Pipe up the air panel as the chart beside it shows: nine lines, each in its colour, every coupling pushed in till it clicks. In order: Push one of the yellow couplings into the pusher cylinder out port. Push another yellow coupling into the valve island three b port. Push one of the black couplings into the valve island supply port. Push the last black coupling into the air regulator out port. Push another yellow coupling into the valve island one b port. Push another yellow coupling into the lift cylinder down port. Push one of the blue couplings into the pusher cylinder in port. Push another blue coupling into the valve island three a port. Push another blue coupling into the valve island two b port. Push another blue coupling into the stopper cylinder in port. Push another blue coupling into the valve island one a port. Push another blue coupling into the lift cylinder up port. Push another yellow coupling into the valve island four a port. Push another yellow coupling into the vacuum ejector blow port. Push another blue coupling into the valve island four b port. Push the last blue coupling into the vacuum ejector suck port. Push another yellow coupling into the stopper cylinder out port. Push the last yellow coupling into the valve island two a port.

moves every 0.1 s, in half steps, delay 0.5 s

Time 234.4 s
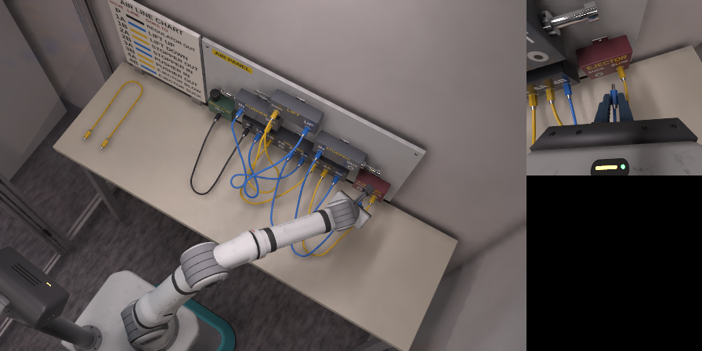C567 R582884392536582544577500437013e477827329

hold
hold
R503502501
R505502504
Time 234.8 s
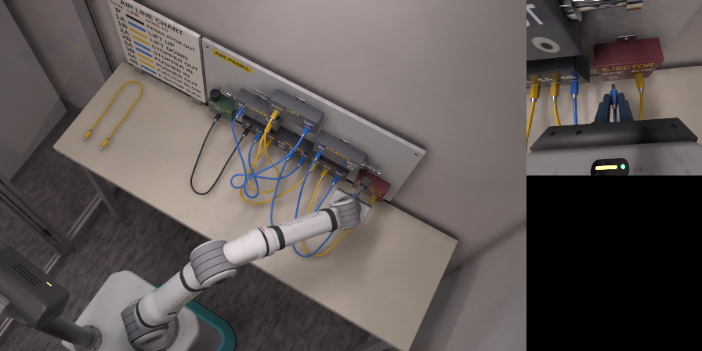C567 R581889398528582550587500451013e481830331

R507502507
R507502510
R507502510
R504502509
R504500509
R504500509
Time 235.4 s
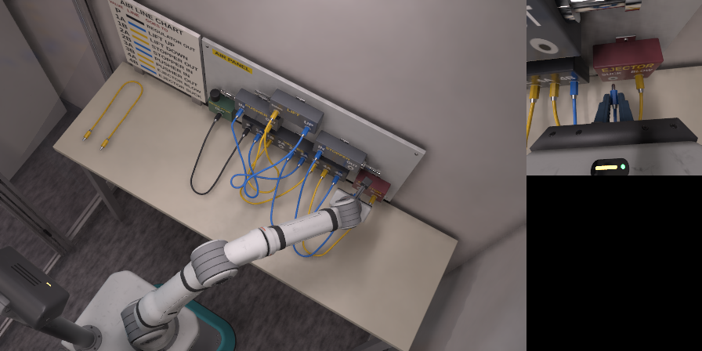C567 R582890398528582550587500451013e482831331

R507502510
R508502512
R509502513
R509502513502500499500
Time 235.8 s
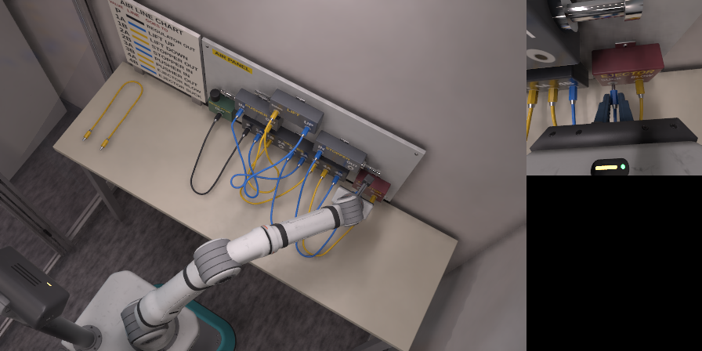C567 R583890400528582550587500451013e483832333

R511502516
R511504519
R512504521
hold
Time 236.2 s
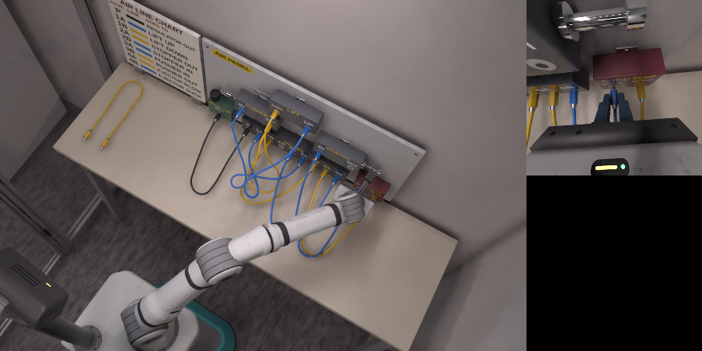C567 R584889402527583549587500451013e485833334

hold
R506502508
R505502507
R503502505
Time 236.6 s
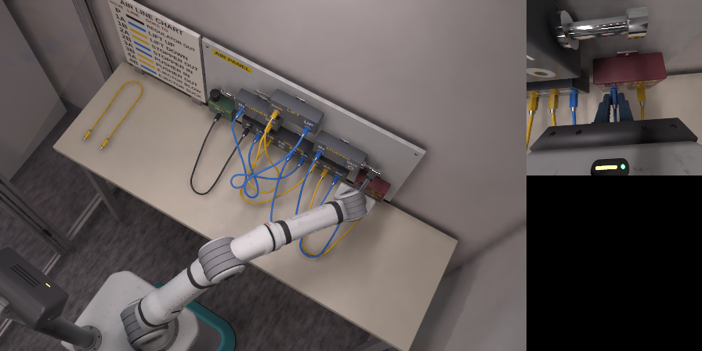C567 R585890403527583549587501451014e486835335

hold
hold
R501502502500500500500
hold
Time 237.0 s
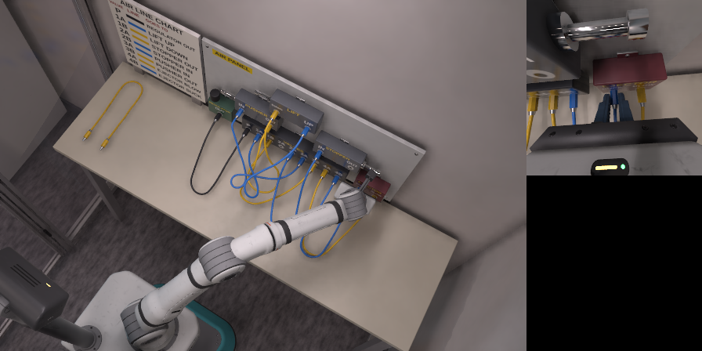C567 R585890403527583549587501451013e486835335

hold
hold
R500502500
hold
hold
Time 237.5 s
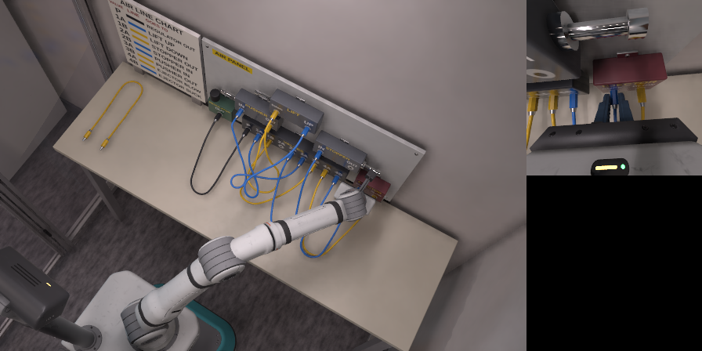C567 R585890403527583549587501451013e486834335

hold
R500502500500500500515
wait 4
R494492492
R489476481502498499500
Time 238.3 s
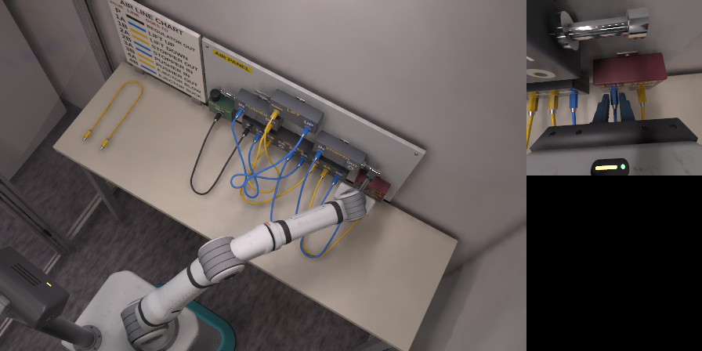C567 R585890403527583549587501451021e486834335

R468454468502494499500
R443436464502488499500
R423422466502480499500
R412416471500472500500
R405418476500468500500
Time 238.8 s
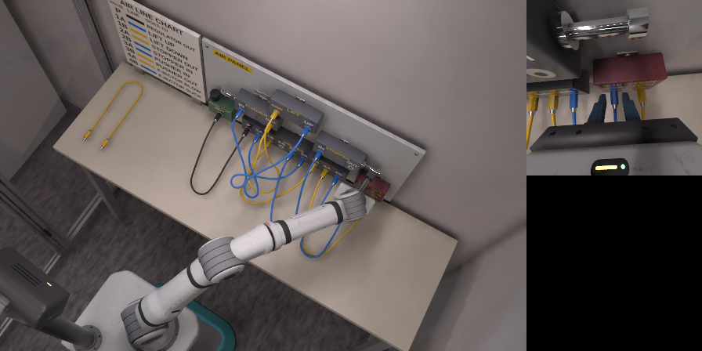C567 R584889403527583549587501451028e485834334

R400422479500466500500
R391432483501464502500
R384446490501458502500
R378460499501452502500
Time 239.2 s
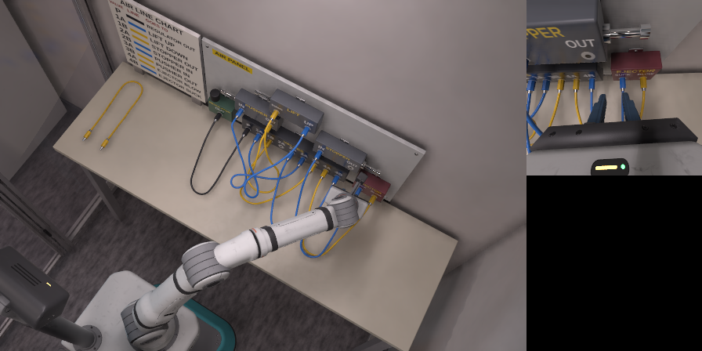C567 R573876396524582553591500459028e475826328

R374476507501448502500
R371492514501444502500
R369500518501444502500
R370504520501444502500
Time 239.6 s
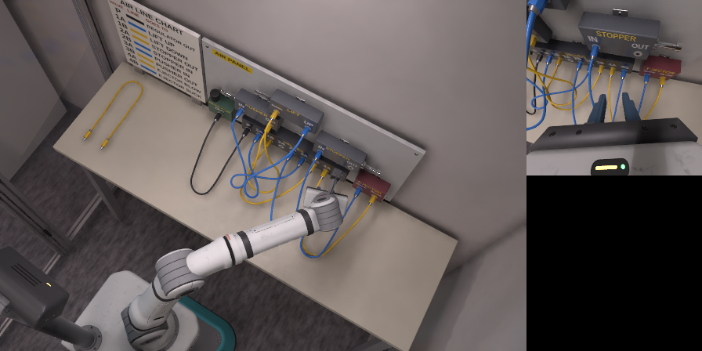C567 R552859391511581557598499483028e461818321

R370504520499442503500
R370506520499442503500
R371510521501442502500
R372514526501442502500
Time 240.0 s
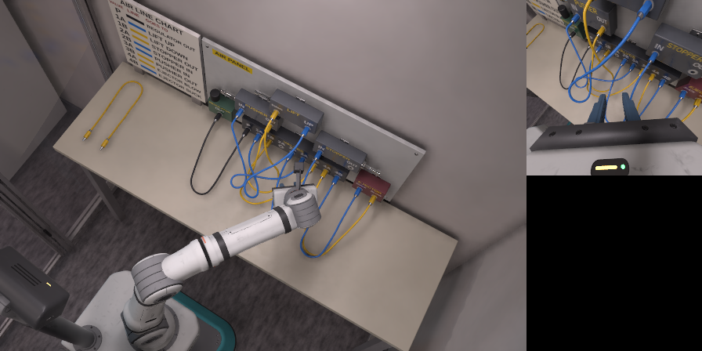C567 R525853393489581558598499520028e449815317

R374520532499442503500
R375528538498442501500
R378536541498442501500
R383544545499442498500
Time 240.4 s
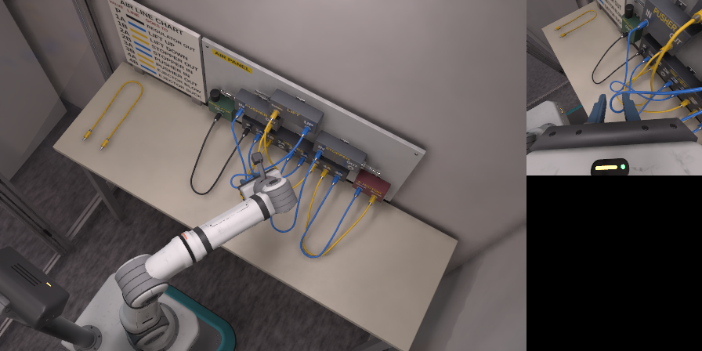C567 R497854397466581549582500558028e441813316

R389552550499444498500
R391554554499446498500
R392556555501446497500
R392556555501444497500
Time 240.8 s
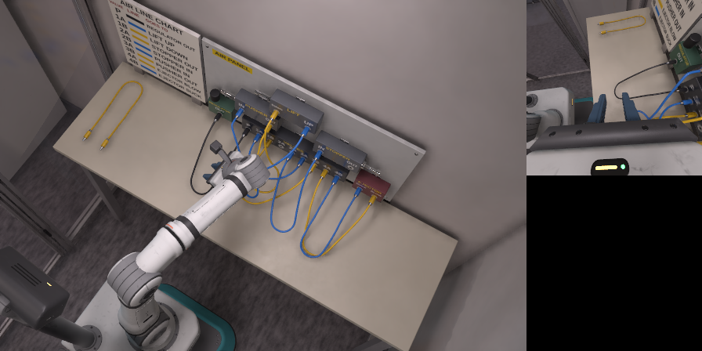C567 R470857403449581530551500586028e438813317

R391556556501444497500
R391558556502446499500
R391558554502446499500
R391558554501446497500
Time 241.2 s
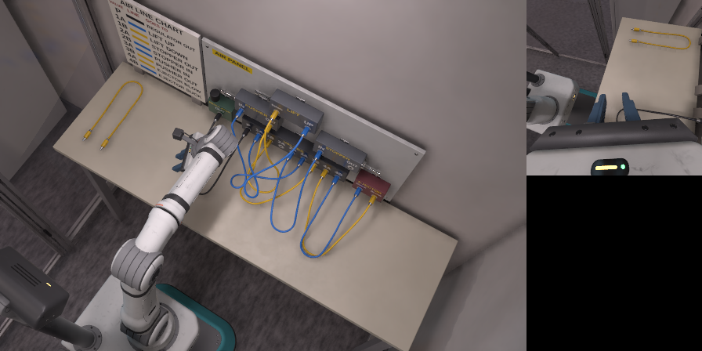C567 R446867414443582506511500599028e439815327

R391558556503446498500
R393556557503446501500
R396554557500446500500
R401554561498446501500
